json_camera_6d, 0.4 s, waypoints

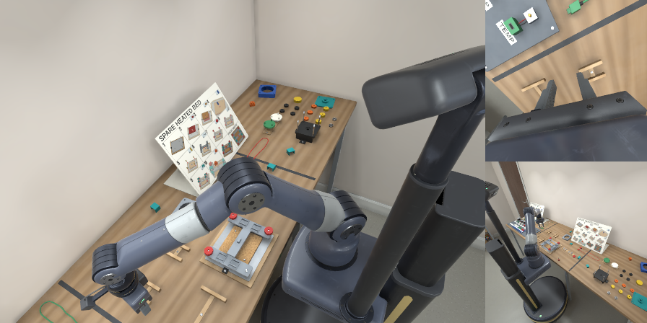R -276 382 808, 5 72 69, -79 -40 47, 43. Base. Camera 1753, -6 -72 -70
{"arm": {"position": [-0.276, 0.382, 0.808], "rotation": [-0.610, 0.573, -0.547, -0.790, -0.396, 0.468], "gripper": 0.043}, "base": [0.000, 0.000, 0.000]}

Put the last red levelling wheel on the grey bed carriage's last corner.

{"arm": {"position": [-0.194, 0.302, 0.890], "rotation": [-0.177, 0.693, -0.699, -0.983, -0.085, 0.165], "gripper": 0.043}, "base": [0.000, 0.000, 0.000]}
